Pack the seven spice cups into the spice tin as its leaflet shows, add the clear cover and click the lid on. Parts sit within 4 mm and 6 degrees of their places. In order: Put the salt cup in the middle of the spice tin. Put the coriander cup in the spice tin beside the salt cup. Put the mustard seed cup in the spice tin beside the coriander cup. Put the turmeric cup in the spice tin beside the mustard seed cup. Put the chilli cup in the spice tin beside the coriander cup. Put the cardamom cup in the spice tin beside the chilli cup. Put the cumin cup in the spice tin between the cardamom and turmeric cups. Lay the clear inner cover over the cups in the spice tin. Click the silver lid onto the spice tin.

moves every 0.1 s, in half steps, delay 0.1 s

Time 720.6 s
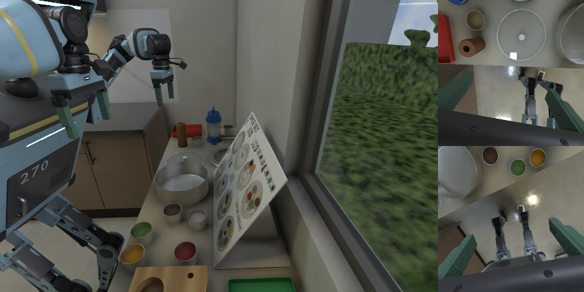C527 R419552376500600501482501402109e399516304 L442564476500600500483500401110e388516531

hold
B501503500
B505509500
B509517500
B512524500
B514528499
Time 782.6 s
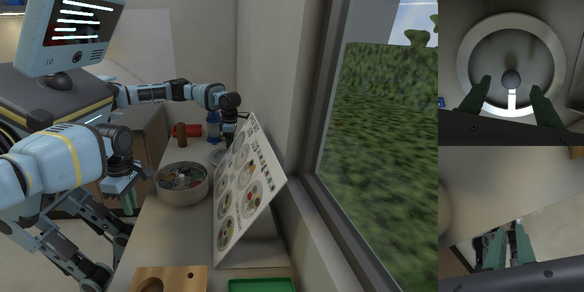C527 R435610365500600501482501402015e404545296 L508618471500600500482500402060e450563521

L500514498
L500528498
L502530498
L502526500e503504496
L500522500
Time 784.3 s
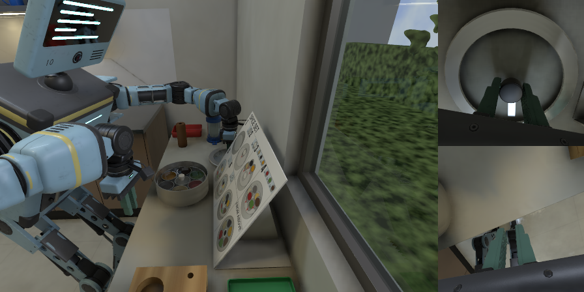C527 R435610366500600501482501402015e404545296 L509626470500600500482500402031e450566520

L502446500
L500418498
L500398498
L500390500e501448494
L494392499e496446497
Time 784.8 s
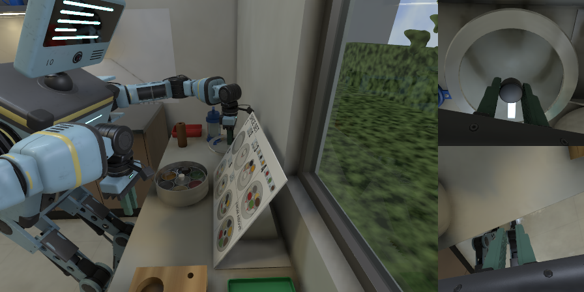C527 R435610366500600501482501402015e404545296 L509607470500600500482500402031e450560520

L476400495
L453418489
L427458478
L408496468
L404520459e485502526
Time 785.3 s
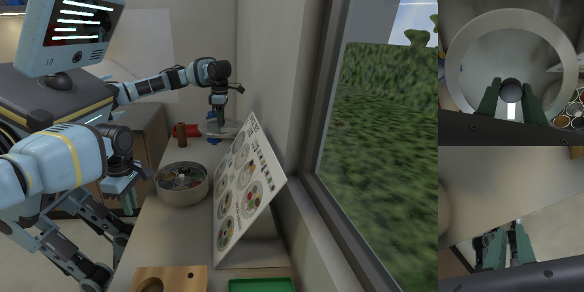C527 R435610366500600501482501402015e404545296 L496587467501600501482501402031e448549523

L408526450498500502500
L414530439
L422532430
L434532420
L444532412
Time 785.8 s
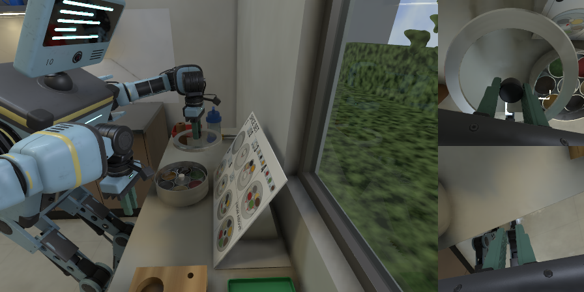C527 R435610366500600501482501402015e404545296 L473595451501600500482500402031e447551524

L453532405500500502500e532500431
L464530403
L476528402
L483528407
L492522427
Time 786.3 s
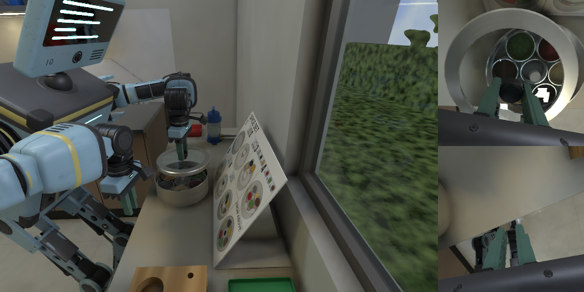C527 R435610365500600501482501402015e404545296 L463603425500600501482500402031e456553504

L496516448
L499506473
hold
hold
hold
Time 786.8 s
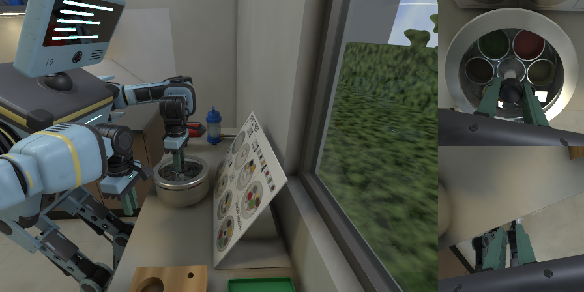C527 R435610366500600501482501402015e404545296 L462606416500600500482500402031e458555492

L500506502
L500514502
L500518502
L500518500
L500516500e500502500
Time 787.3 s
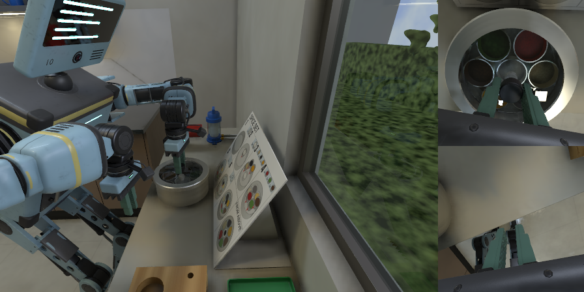C527 R435610366500600501482501402015e404545296 L462610416500600500482500402031e458557493

L500516500
L500514500
L500516500
L500522502
L500526502
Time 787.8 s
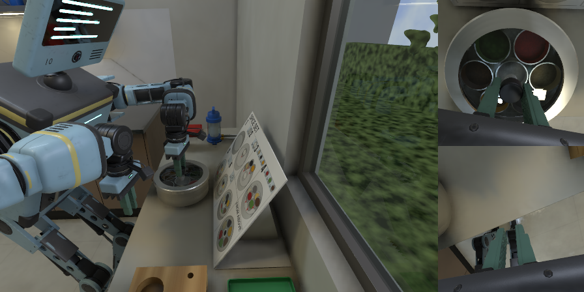C527 R435610366500600501482501402015e404545296 L462612416500600500482500402031e458557493

L500526502
L500524502
L500518502
L500508502
L500502502
L500496502
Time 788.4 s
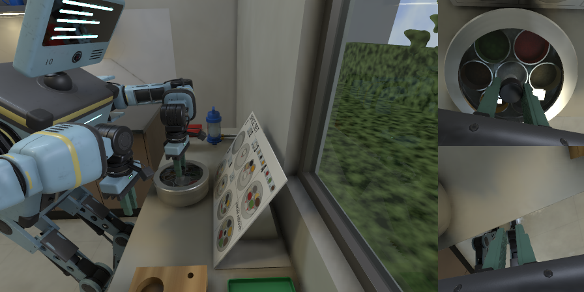C527 R435610365500600501482501402015e404545296 L462612416500600500482500402031e458558493

L500494502
hold
L500494500
hold
L500496500500500500539
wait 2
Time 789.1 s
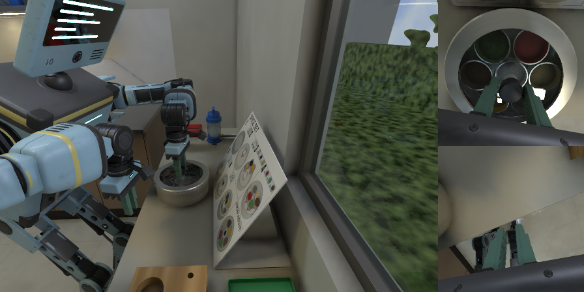C527 R435610366500600501482501402015e404545296 L462612416500600500482500402043e458558493

hold
hold
hold
L498496500
L498474502
L499446506
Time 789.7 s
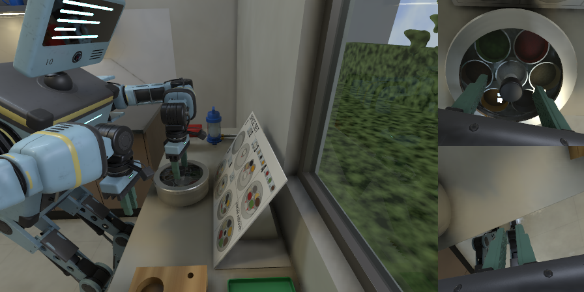C527 R435610366500600501482501402015e404545296 L462611416500600500482500402070e458557493

L493424523e493458523
L486416542e490452539
L480428563e483462556
L477446575
L479470567
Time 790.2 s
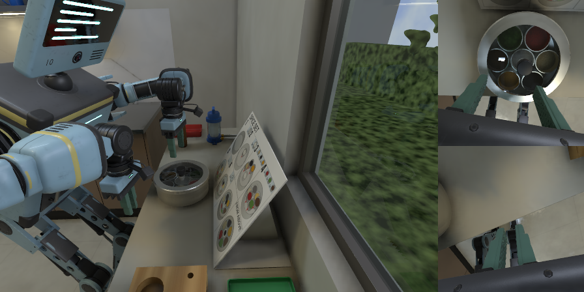C527 R435610365500600501482501402015e404545296 L459592425500600500482500402070e456547501

L484484550
L491494527
hold
hold
hold
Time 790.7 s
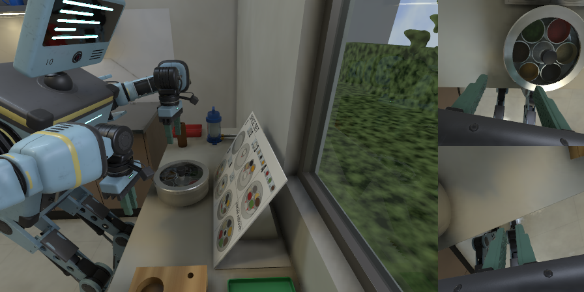C527 R435610366500600501482501402015e404545296 L455588436500600500482500402070e452546512

L500500500
hold
hold
hold
hold
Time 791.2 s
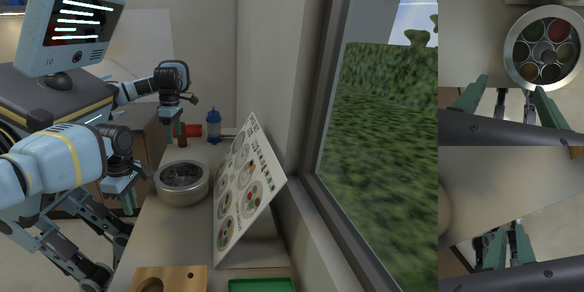C527 R435610366500600501482501402015e404545296 L455588436500600500482500402070e452546512

hold
hold
hold
hold
hold
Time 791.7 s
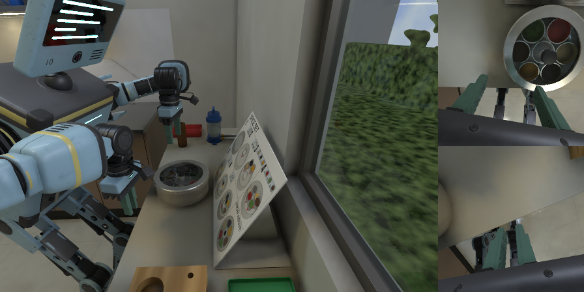C527 R435610366500600501482501402015e404545296 L455588436500600500482500402070e452546512

done
